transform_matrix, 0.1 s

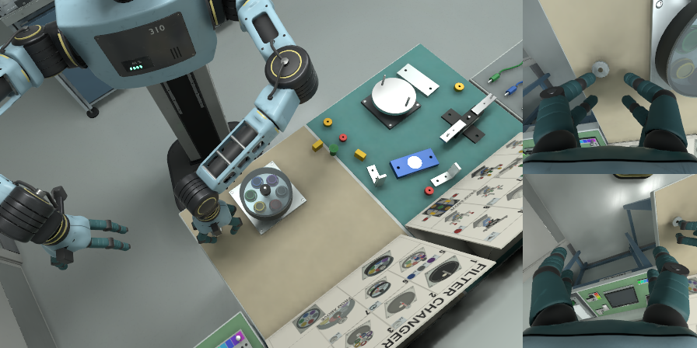R 527 -215 234, 0 0 -100, 0 100 0, 112, tips 19 -66 131, 19 66 131, -19 66 131, -19 -66 131. L 511 27 59, 4 1 -100, -12 99 1, 37, tips 19 26 131, 19 -27 131, -19 -26 131, -19 26 131. Base. Camera 827 139 995, -41 3 -91, 28 96 -10
right matrix: -1.000 0.000 -0.001 0.527 0.000 1.000 0.000 -0.215 0.001 0.000 -1.000 0.234; gripper: 0.112; thumb: 0.019 -0.066 0.131; index: 0.019 0.066 0.131; middle: -0.019 0.066 0.131; ring: -0.019 -0.066 0.131
left matrix: -0.992 -0.124 0.038 0.511 -0.123 0.992 0.013 0.027 -0.039 0.009 -0.999 0.059; gripper: 0.037; thumb: 0.019 0.026 0.131; index: 0.019 -0.027 0.131; middle: -0.019 -0.026 0.131; ring: -0.019 0.026 0.131
base: 0.000 0.000 0.000

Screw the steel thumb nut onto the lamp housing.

right matrix: -1.000 0.000 -0.002 0.528 0.000 1.000 0.000 -0.216 0.002 0.000 -1.000 0.234
left matrix: -0.985 -0.175 0.003 0.517 -0.175 0.985 0.001 0.013 -0.003 0.000 -1.000 0.045; gripper: 0.036; index: 0.019 -0.026 0.131; ring: -0.019 0.027 0.131
